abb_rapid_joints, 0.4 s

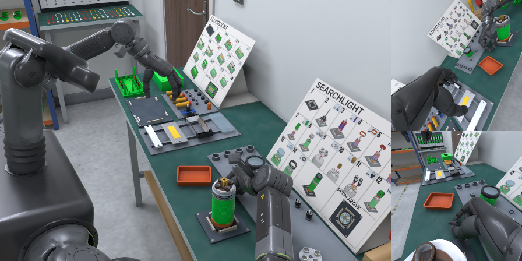R joints 73 25 -63 84 -84 60 -169, 513 43 824, -46 43 -78, 68 73 0, 4, tips 15 33 125, 16 60 126, 7 44 69, -10 41 61, -21 40 55. L joints 114 74 -79 98 106 -77 -13, 493 349 1006, 0 0 -100, -76 64 0, 68, tips 15 -5 125, 21 -89 126, 4 -88 125, -12 -89 122, -28 -91 109. Torso joints 178. Base. Camera 33 -611 1533, 44 72 -53, 85 -52 0
T_ROB_R: MoveAbsJ [72.5,24.8,-62.6,83.8,-84.0,60.2,-168.8], vmax, fine, tool0;
T_ROB_R: g_MoveTo 4.5;
T_ROB_R: Set_thumb [15.1,32.6,124.6];
T_ROB_R: Set_index [15.7,59.9,126.0];
T_ROB_R: Set_middle [6.7,44.2,68.7];
T_ROB_R: Set_ring [-9.6,40.8,61.0];
T_ROB_R: Set_little [-21.2,40.2,55.3];
T_ROB_L: MoveAbsJ [113.8,73.8,-79.0,98.4,106.2,-77.3,-12.7], vmax, fine, tool0;
T_ROB_L: g_MoveTo 68.5;
T_ROB_L: Set_thumb [15.1,-4.9,124.6];
T_ROB_L: Set_index [21.3,-88.6,125.6];
T_ROB_L: Set_middle [3.6,-88.2,125.2];
T_ROB_L: Set_ring [-12.4,-88.6,122.0];
T_ROB_L: Set_little [-28.0,-90.5,108.8];
Set_torso [178.3];
Set_base [0.0,0.0,0.0];

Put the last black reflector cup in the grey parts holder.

T_ROB_R: MoveAbsJ [81.7,23.0,-63.3,82.3,-86.9,65.0,-163.3], vmax, fine, tool0;
T_ROB_R: g_MoveTo 0.0;
T_ROB_R: Set_thumb [17.0,38.6,123.6];
T_ROB_R: Set_index [16.6,53.6,124.3];
T_ROB_R: Set_middle [6.7,43.6,69.0];
T_ROB_R: Set_ring [-9.7,40.9,60.6];
T_ROB_R: Set_little [-20.9,40.2,55.4];
T_ROB_L: Set_thumb [15.2,-4.8,124.5];
T_ROB_L: Set_index [21.2,-89.3,125.5];
T_ROB_L: Set_middle [3.6,-88.3,125.2];
T_ROB_L: Set_ring [-12.3,-88.7,122.0];
T_ROB_L: Set_little [-27.9,-90.6,109.0];
Set_base [-0.2,-0.1,0.0];
